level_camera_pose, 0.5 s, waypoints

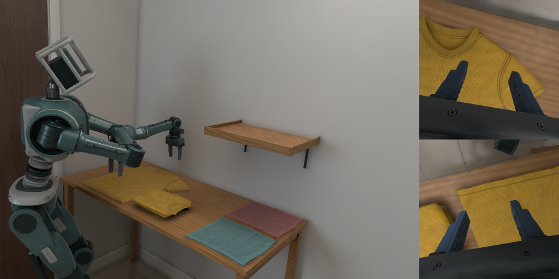R -416 614 1633, -1 100 0, -79 -1 61, 61. L -153 614 1976, 6 99 9, 79 1 -62, 61. Base. Camera 754, 2 24 97, 100 -8 0
R396654658499600500421499561061 L462654744506599509579501438061 B500500500

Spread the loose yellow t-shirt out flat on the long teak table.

R396677658498600500421499561061 L462677744506599509579500438061
